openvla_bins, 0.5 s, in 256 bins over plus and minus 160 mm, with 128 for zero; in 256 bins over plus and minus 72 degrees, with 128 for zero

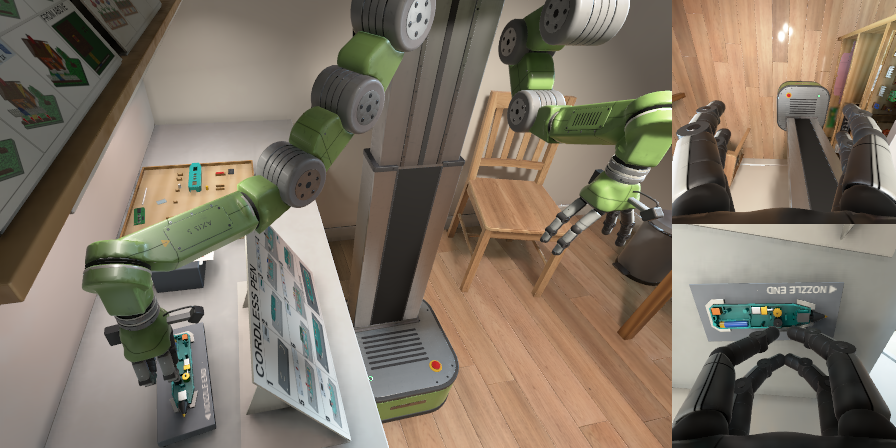R -309 257 671, -5 78 62, 36 60 -72, 8, tips 19 -12 146, 18 11 146, -18 6 146, -18 -5 146. L 501 30 764, -5 78 63, -97 10 -20, 126, tips 18 74 147, 18 -74 147, -18 -74 147, -18 74 147. Base. Camera 734, 5 -77 -63

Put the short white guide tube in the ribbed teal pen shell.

128 129 127 128 128 128 0 128 128 128 128 128 128 128 128 128 128 128 128 129 130 127 128 128 128 255 128 128 128 128 128 128 128 128 128 128 128 128 128 128 128
